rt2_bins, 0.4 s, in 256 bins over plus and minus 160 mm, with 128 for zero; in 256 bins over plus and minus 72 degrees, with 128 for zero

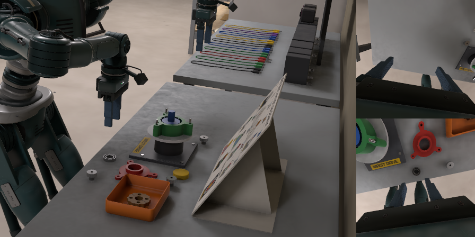R 313 -144 944, 0 0 -100, 2 -100 0, 48. L 440 351 1062, 0 0 -100, 0 -100 0, 110. Base. Camera 841 -1533 1540, -22 90 -37, 96 27 8

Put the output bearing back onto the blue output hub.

0 126 126 79 128 128 128 144 128 128 128 128 128 128 0 128 128 128
